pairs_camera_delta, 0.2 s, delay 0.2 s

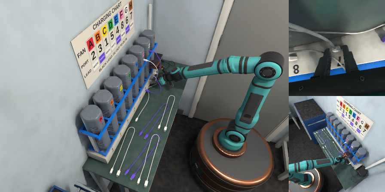R 66 -119 1449, -75 16 64, -37 70 -61, 25. Camera 1833, 0 -66 -75

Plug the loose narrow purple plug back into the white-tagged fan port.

position x=+7 y=-1 z=-5 rotation rx=+0.0 ry=-0.1 rz=+0.0 grip=+6
